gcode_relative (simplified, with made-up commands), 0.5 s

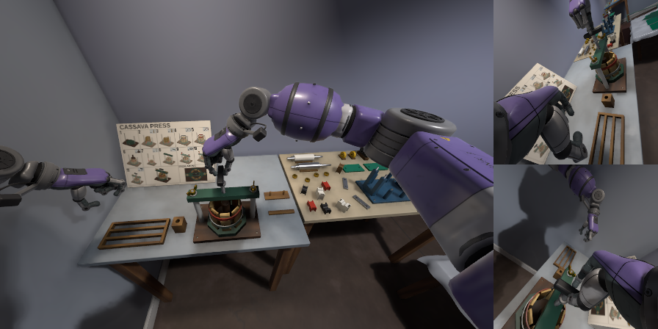R 505 -54 271, -1 0 -100, 21 98 0, 6, tips 16 33 124, 16 62 125, 7 45 63, -10 43 56. L 552 282 203, 0 0 -100, -50 87 0, 21, tips 17 -22 106, 17 -72 108, 6 -44 74, -10 -40 66. Base. Camera 139 -25 605, 73 -22 -65, -29 -96 0

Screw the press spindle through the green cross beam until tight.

T1 G91 G1 X0.0 Y0.0 Z0.0 A0.0 B0.0 C0.0 S0.0
